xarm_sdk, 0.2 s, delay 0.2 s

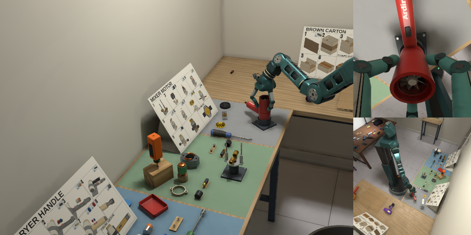R 451 -375 113, -1 0 -100, -100 -10 1, 53, tips 0 -34 152, 30 17 152, -31 18 152. Base. Camera 427 1411 1134, 22 -83 -52, -97 -21 -8
arm.set_servo_cartesian([451.1, -375.1, 113.2, 179.6, 0.2, -84.5])
arm.set_gripper_position(307)
arm.move_thumb(0.0, -34.0, 151.9)
arm.move_index(30.2, 17.5, 152.5)
arm.move_middle(-31.3, 18.1, 152.1)
base.move(0.0, 0.0, 0.0)

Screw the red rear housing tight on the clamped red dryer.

arm.set_servo_cartesian([451.0, -374.4, 113.1, 179.8, 0.0, -122.7])
arm.set_gripper_position(222)
arm.move_thumb(0.0, -26.7, 149.6)
arm.move_index(17.6, 10.2, 148.0)
arm.move_middle(-19.9, 12.0, 148.5)
